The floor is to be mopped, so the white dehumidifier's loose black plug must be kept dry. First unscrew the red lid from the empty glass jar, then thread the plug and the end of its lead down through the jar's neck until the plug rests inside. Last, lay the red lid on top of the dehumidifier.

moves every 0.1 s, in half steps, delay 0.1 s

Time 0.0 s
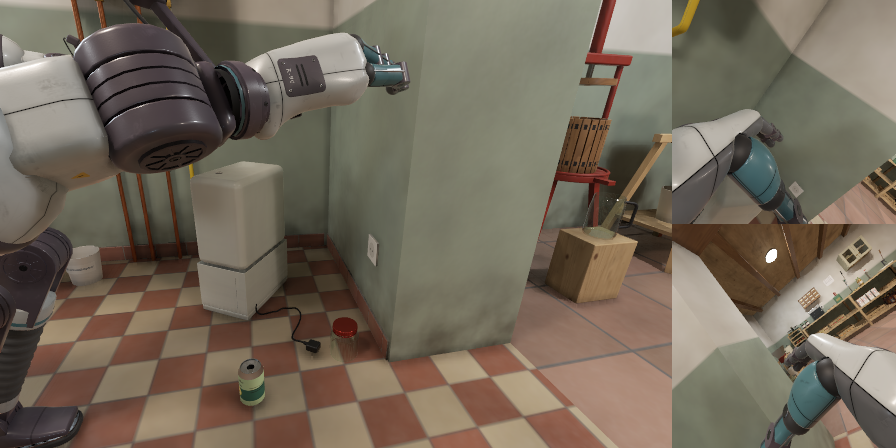C521 R497502372519519596594469488119t521486652i530630654m506630655e359528284 L376509517586534462458505409119t521513652i530370654m506370654e230476445

hold
R505510511498500501500t500503501i500497501m500496500 L521502494506504500500t500497501i500503501m500504500
R513526529497502503500t500504501i500495501m500495500 L551506483516510499500t500493501i500507501m500507500
R521542550493504504500t500505501m500495500 L582510473525514499500t500490501i500510501m500510500
R524552560492506507500i500498500m500499500 L597512467531518499500t500494500i500504500m500505500
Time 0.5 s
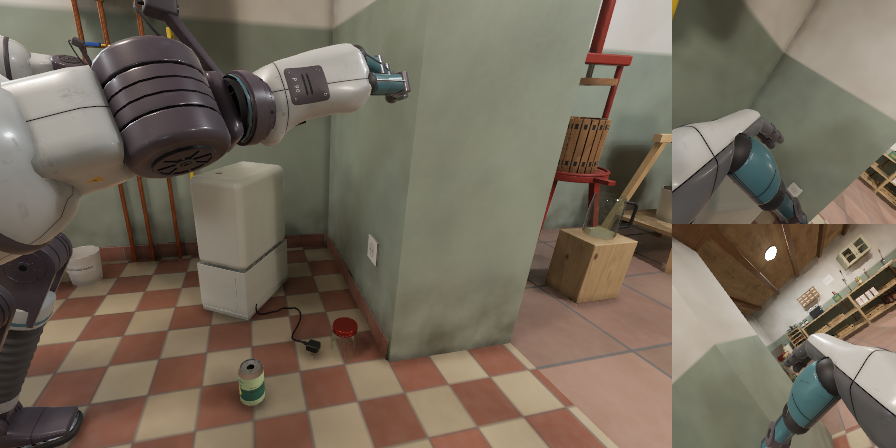C521 R498506376519521596595470488115t521490653i530625655m506626654e360528286 L383510515584537461454512412112t522508653i530377655m506375654e231479447

R525556563492506507500t500508502i500497501m500498500 L601512461534520500500t500496500i500503500m500505500e543542573
R523558564492506507500t500501500i500499500 L600512457535520500500t500496501i500502500m500502500e546534582
R524558566489506505500t500505501i500497501m500498500 L599512455535520498500t500489502i500508501m500504500
R524560566489506505500t500509501i500494501m500497500e514514567 L598512452533520498500t499500500i500501500m500501500
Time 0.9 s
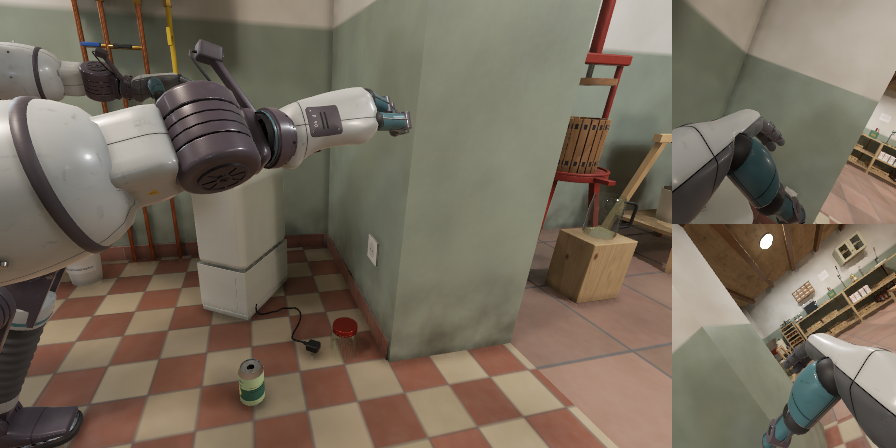C521 R504518389521527594595474486108t522495654i530622655m506624654e363533298 L404513506579546460443532424099t522501654i530382655m506381654e240488461

R524560566489506505500t500497499i500501499m500499500e519508551 L597512448534520500500t500497500i500501500m500502500
R523560564492506507500t500494499i500503499e525504534 L596510446535520500500t500505499i500497499m500499500
R520562565492506507500m500501500e525504534 L596512444534520500500
R519562563490506507500e515508556 L595512440534520500500
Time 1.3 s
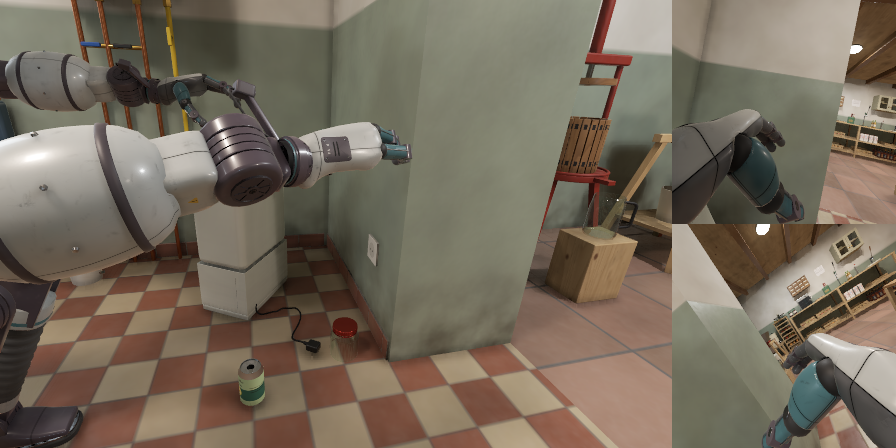C521 R509531403524534591596477484108t521494654i530623655m506622654e368534309 L424516495574555461434549443097t521500654i530383655m506382654e253494478

R517564564490506507500e504510582 L592510439533518498500
R517564564490506507500e499510594 L590510437533520498500
R513566563492506507500e501506585 L589510436533520498500
R512566561493504506500e508502569 L589510434533520498500
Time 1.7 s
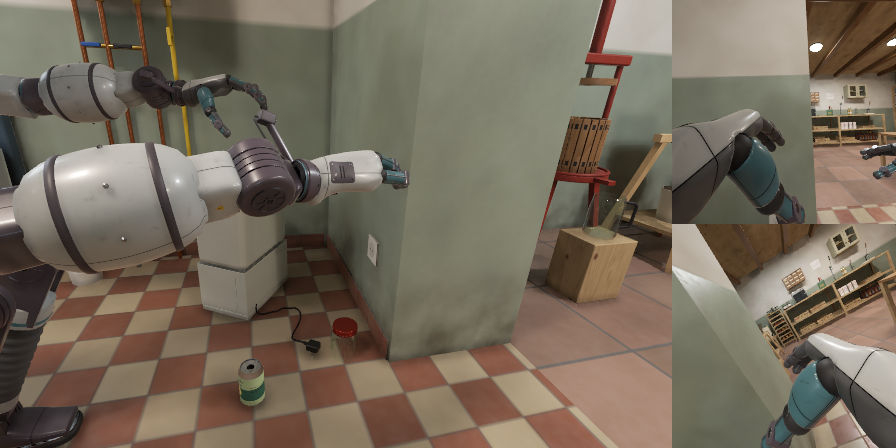C521 R512545416525541588596480482110t521492653i530623655m506623654e370536322 L443519483569563466428561466100t521502654i530382655m506382654e271509480

R510568560496500507500e518498547 L587510430533522498500
R505572559498496509500e530496529 L586510430533522498500
R505574557500494508500e539494513 L583510429533522498500
R504574555503492510500e549490502 L582510427533522498500
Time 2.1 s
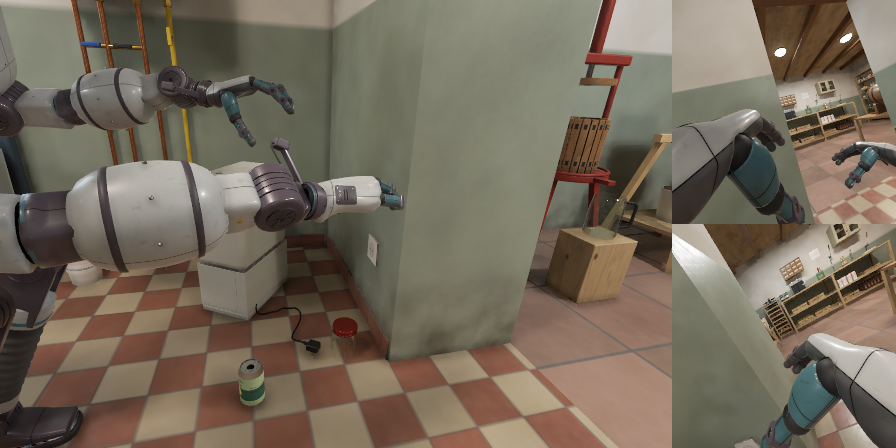C521 R514559429522544587597485483110t521492653i530623655m506623654e375536332 L460521469566570472426567493100t521502654i530382655m506382654e291518484

R505574553503492510500e561486494 L582510425533524498500
R505576551503492510500 L582510425531524499500
R502578549503494510500 L579510424530522497500
R503576545503494510500 L579510422530522497500
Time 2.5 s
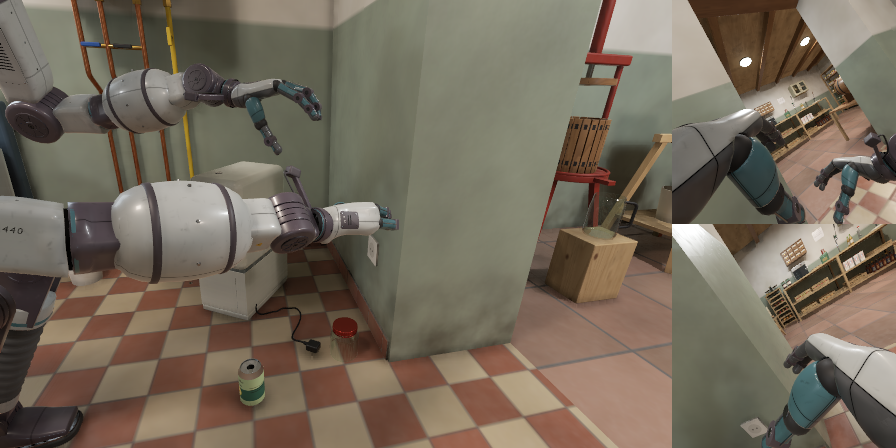C521 R514575440514542589599492488110t521492653i530623655m506623654e387533331 L477523454563575479428566520100t521502654i530382655m506382654e312522489

R503572543502492508500 L576510421531522499500e610508504
R506570534502494508500 L574508421531522499500e611504500
R505566524500494508500 L573508422529522498500e606500497
R502556520500494506500 L569508425529522498500e603494496
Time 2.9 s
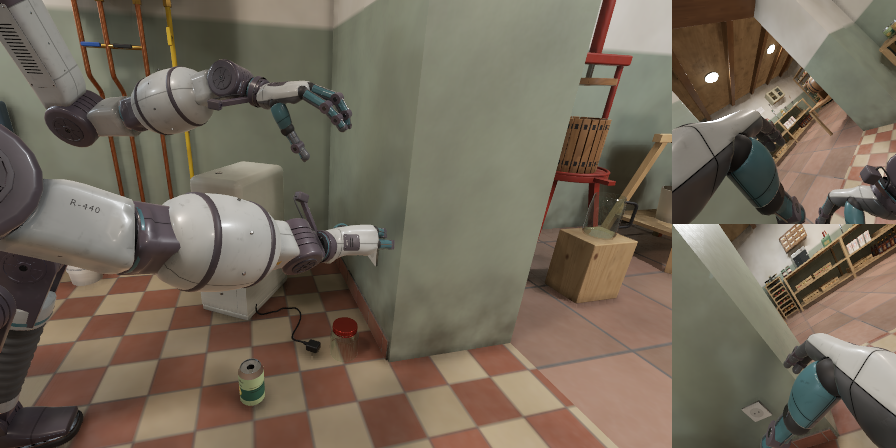C521 R514590449509540591600498492110t521492653i530623655m506623654e410524327 L493526439561578488434559546100t521502654i530382655m506382654e334524489

R504536513499496504500 L561508432527520498500
R502518508 L551506441523516499500
L535504458515512500500
L516502478
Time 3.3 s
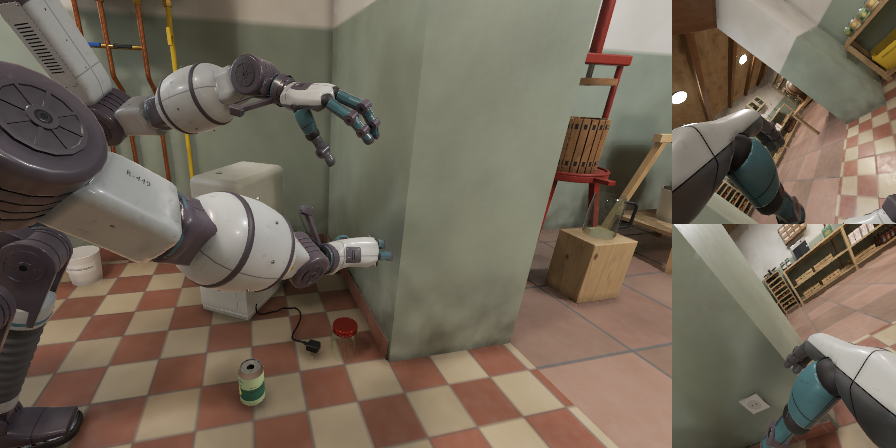C521 R515596451506540591600500494110t521492653i530623655m506623654e423516330 L505527426561579494441550564100t521502654i530382654m506382654e354523488

R500498500 L503502495
hold
hold
R500502500e496504501 L500502500
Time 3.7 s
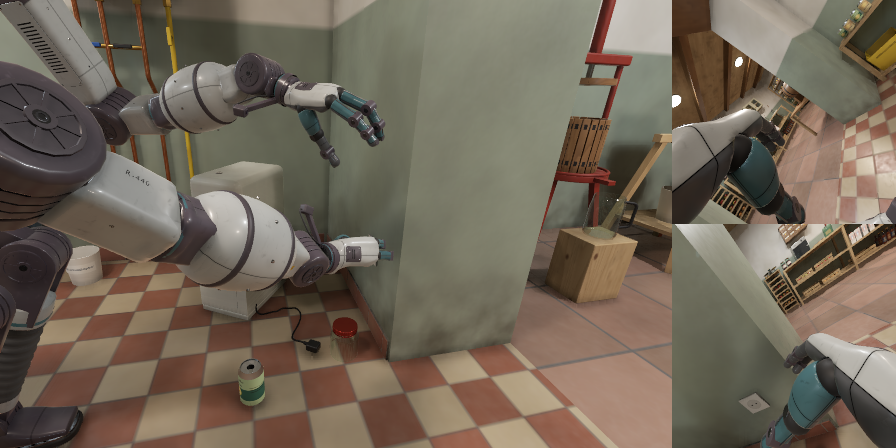C521 R515596451506541591600500494110t521492653i530623655m506623654e423516330 L506527424561579494442549565100t521502654i530382654m506382654e357522488

R498508501e494512502 L500508500
R498518501e492522502 L500518500e501510510
R498528501e492530500 L500526500e502516514
R498534501e492538500 L500532500e502524514
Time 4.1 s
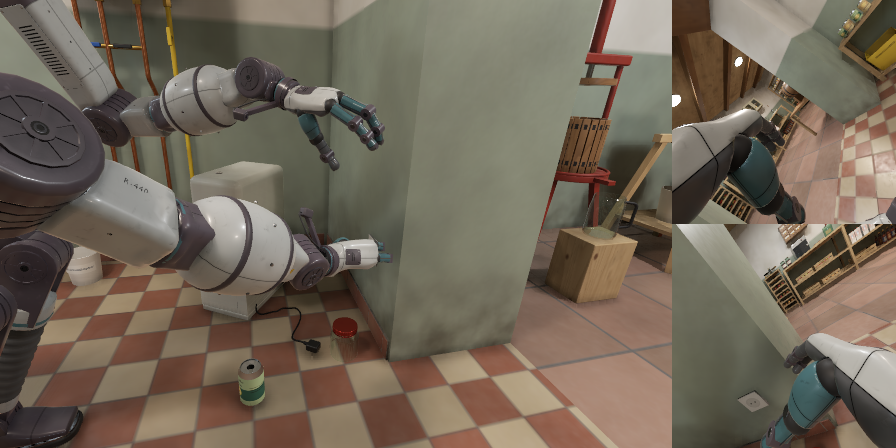C521 R515598451505541591600500494110t521492653i530623655m506623654e422519331 L506530424561579494442549565100t521502654i530382654m506382654e357523488

R498540501e494544500 L500538500e503532510
R498546501e496548501 L498546501e501536510
R500554500501500502500e499548504 L498554501e501540510
R500554500e501548504 L500556500e501540510
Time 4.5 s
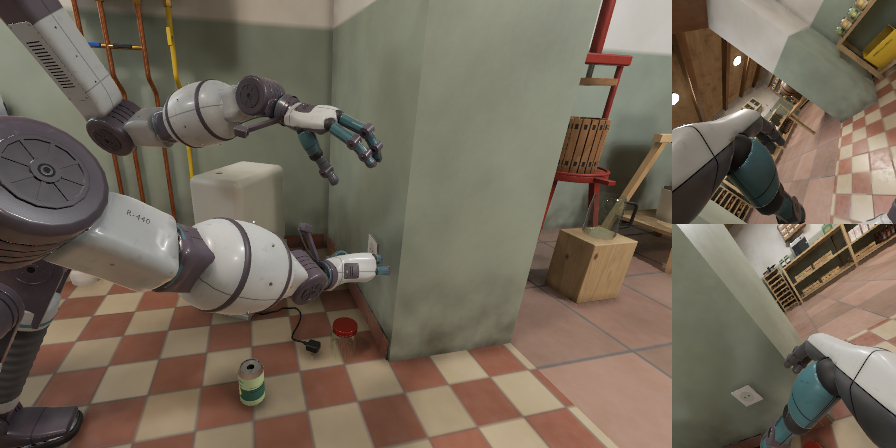C521 R514607451505541591600500494110t521492653i530623655m506623654e421527331 L506539424561579494442549565100t521502654i530382654m506382654e358529491

R500552500e499548502 L502552499e502542508
R502546499e496550499 L500546500e504542505
R500544500e494552495 L500542500e504542505
R499542498e494554495 L500544500501500502500e504544505
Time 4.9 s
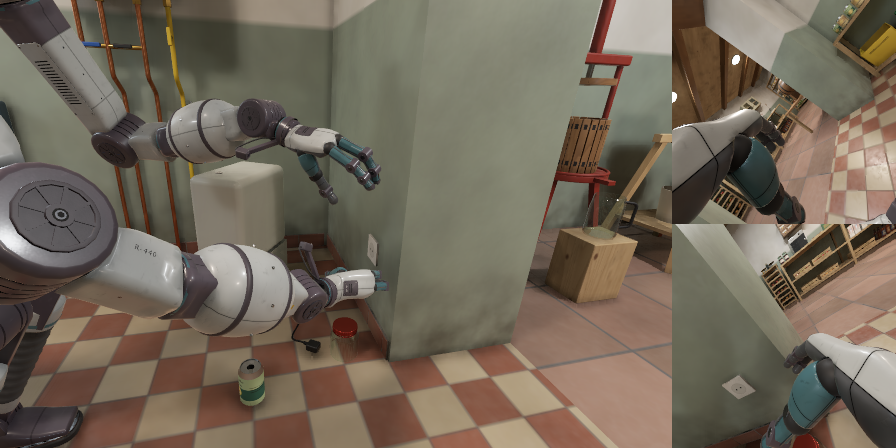C521 R514618451505541591600501494110t521492653i530623655m506623654e421537332 L506549424561579494442550565100t521502654i530382654m506382654e358538492

R499544498e496552495 L500546500e504544505
R500544500e494554495 L500544500e502544506
R501544502e495554497 L501544502e502546508
R500544500e494556495 L501542502e504546505
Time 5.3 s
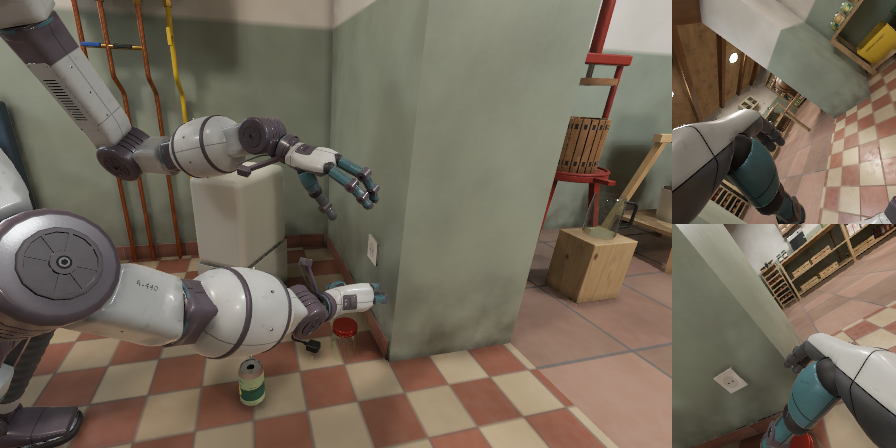C521 R514627451505541591600501494110t521492653i530623655m506623654e421548330 L506559424560579494442549565100t521502654i530382654m506382654e359547493

R500542500e492558494 L500542500e504546505
R500544500e493558496 L500544500e504548505
R498544501e493558496 L500544500e504548505
R500542500e492558494 L500542500e504548505
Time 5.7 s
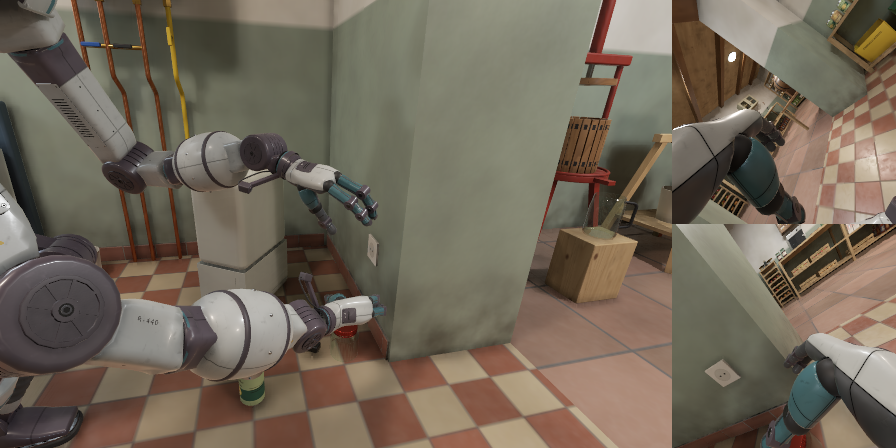C521 R514637451505541591600501494110t521492653i530623655m506623654e419560330 L506568425560580494442549565100t521502654i530382654m506382654e359557495

R500544500e494558495 L502544499e504548505
R500544500e493558496 L502544499e504550505
R500542500e491560497 L502542499e504550505
R502542499e491558497 L500540500e504550505
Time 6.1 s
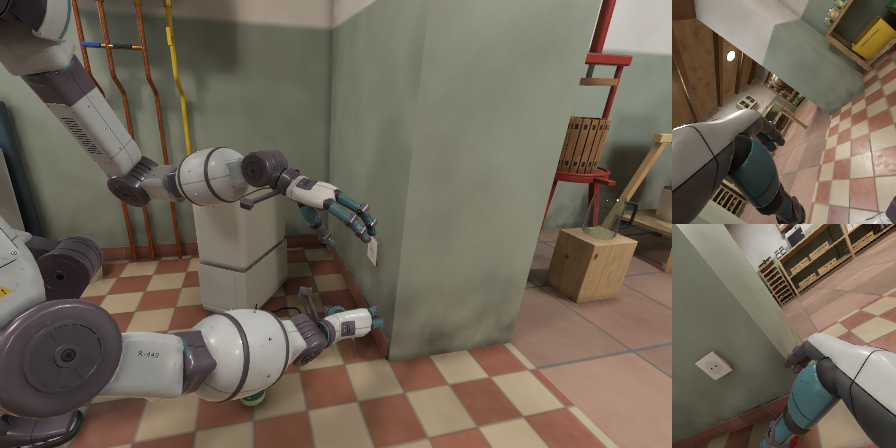C521 R514646451505541591600501494110t521492653i530623655m506623654e418572329 L506577424560580494442549565100t521502654i530382654m506382654e360567496

R502538501e491558497 L500540500e504548505
R502540501e493556498 L500542500e504548505
R500542500e493556498 L500542500e504546505
R500542500e493554498 L500542500e502546506
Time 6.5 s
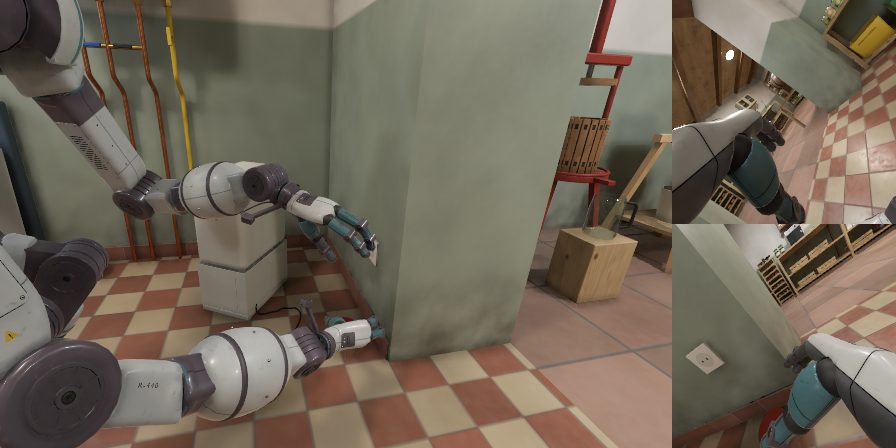C521 R514654451505541591600501494110t521492653i530623655m506623654e416584328 L506585424560580494442549565100t521502654i530382654m506382654e361577497

R500538500e493554498 L500540500e504544505
R502536501e494552500 L502538499e504544505
R502538499e496550499 L502538499499500498500e504542505
R502540501e498546501 L501540502e502540506
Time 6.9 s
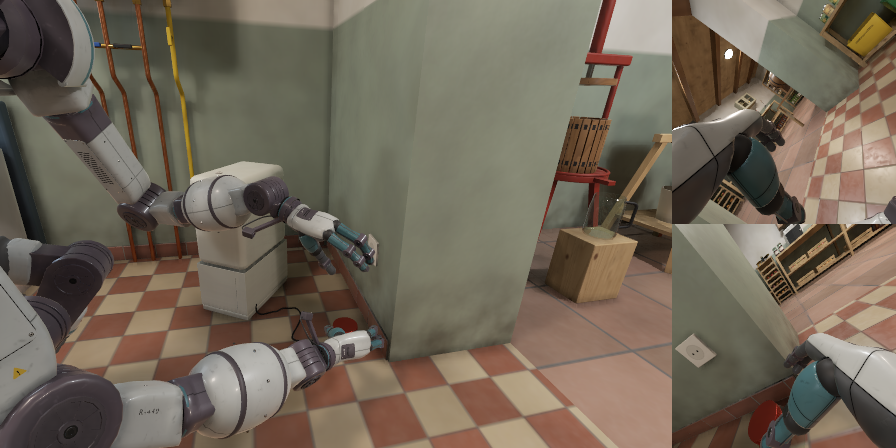C521 R514662451505541591600501494110t521492653i530623655m506623654e415595328 L506594424561579494442549565100t521502654i530382654m506382654e362586498

R502540499499500498500e500544500 L500540500e502538506
R500538500e502540499 L500538500e502536506
R502538499e504536499 L500538500e502532506
R502534499e504532501 L500536500e502530506
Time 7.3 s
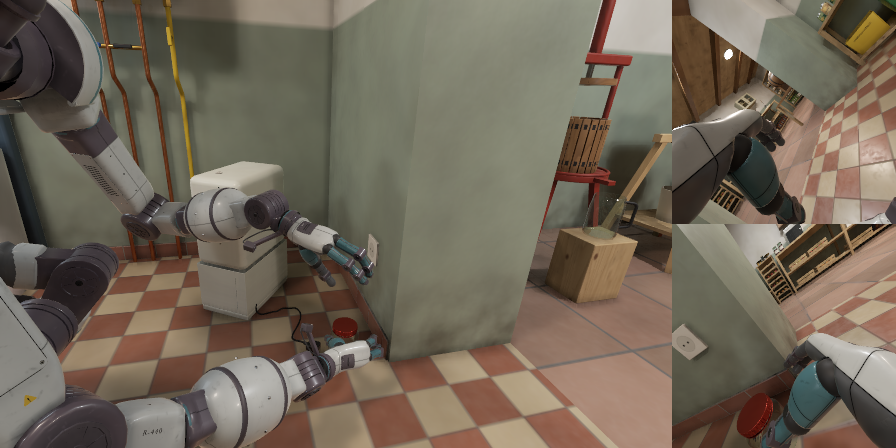C521 R515671451505541591600500494110t521492653i530623655m506623654e414604328 L506602424561579494442550565100t521502654i530382654m506382654e362594499

R501530502e502530499 L500530500e502526506
R498524501e500522500 L500522500e502518506
R500516500e502512501 L500514500e502508506
Re502504501 L500508500e502500506
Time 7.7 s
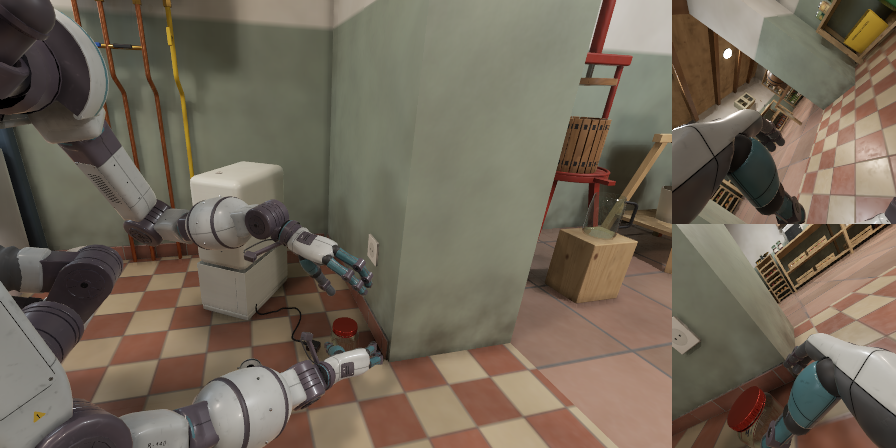C521 R515676451505541591600500494110t521492653i530623655m506623654e415610327 L506608424561579494442550565100t521502654i530382654m506382654e362600500

R500502500
hold
hold
hold
R498508521
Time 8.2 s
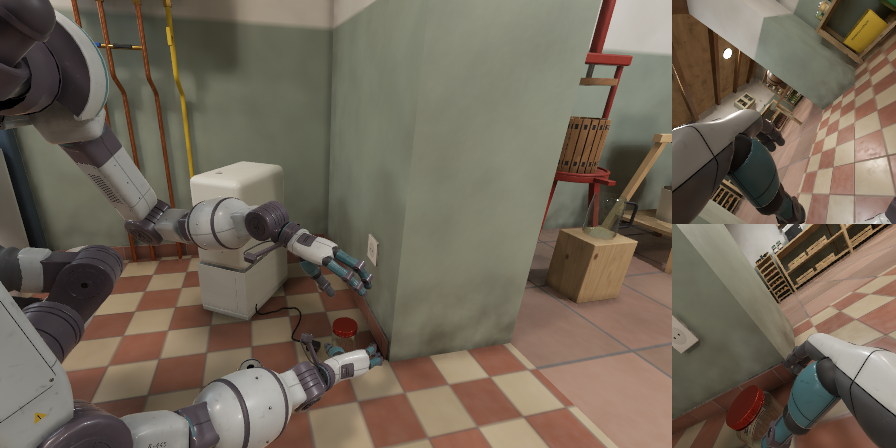C521 R515677451505541591600500494110t521492653i530623655m506623654e415611327 L506608424561579494442550565100t521502654i530382654m506382654e363600501

R494518543t500501500i500499500m500498500
R493524559502500499500t500504500i500496500m500496500
R493526559i500496500
R495528560i500499500m500499500
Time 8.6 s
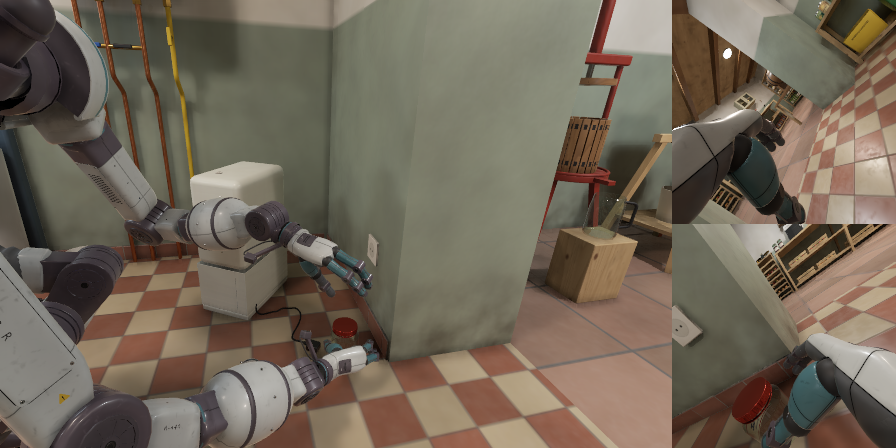C521 R514680460505540592600500494104t521495654i530620655m506620654e418610334 L506608424561579494442550565100t521502654i530382654m506382654e363600501

R494532556t500513501i500493501m500495500e517490570
R497536547t500499500i500501500m500499500e521486569
R498538540t500507500i500495500m500497500e526482565
R501534531t500495499i500503499m500502500e526480557
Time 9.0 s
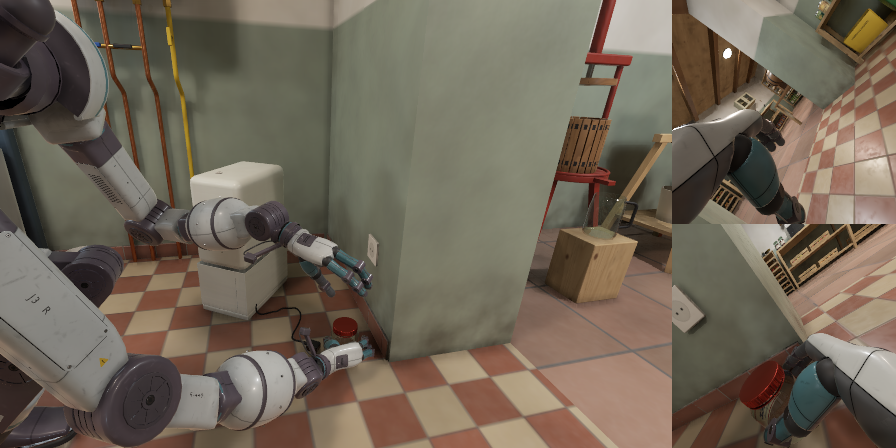C521 R512687471505540592600500495097t521500654i530617655m506617654e423607347 L506608424561579494442549565100t521502654i530382654m506382654e363600501

R502526520t500496499e520482546
R503514510
R501506504t500498500i500501500
R500502500
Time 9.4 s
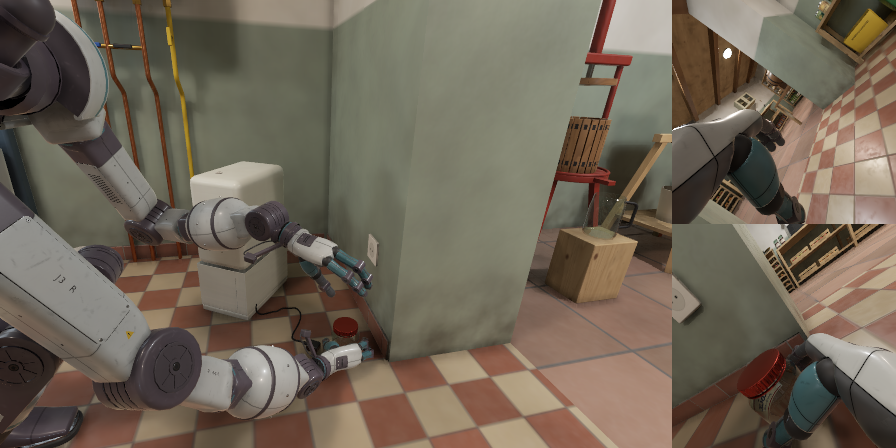C521 R513691475505540592600500495102t521497653i530619655m506619654e428603357 L506608424561579494442550565100t521502654i530382654m506382654e362600501

Rt500503500i500498500m500498500
Rt500506500i500494500m500495500
Rt500509500i500492500m500491500
Rt500510500i500490500m500490500
Rt500499500i500490500m500489500
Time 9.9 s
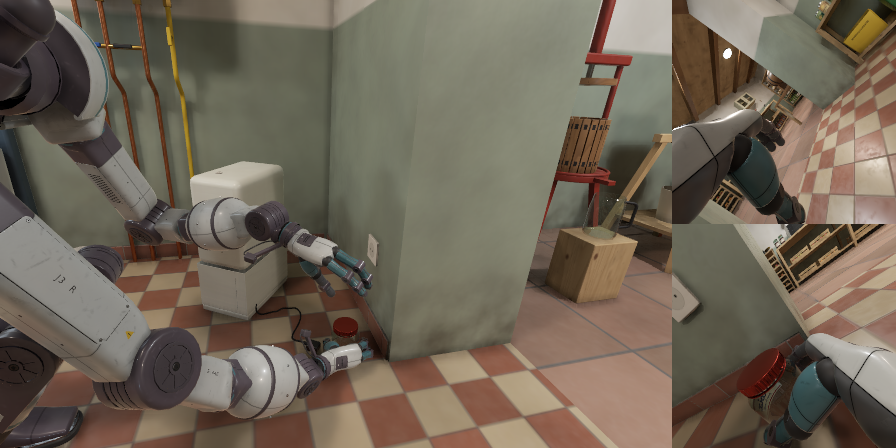C521 R513692475505540591600500494091t521502653i530613655m506613654e428603357 L506608425561579494442550565100t521502654i530382654m506382654e363600501

Rt500501500i501500500m499500500
Rt501518500i500492500m500497499
Rt502538497i499483499m500492499
Rt503548493i499472497m501485498
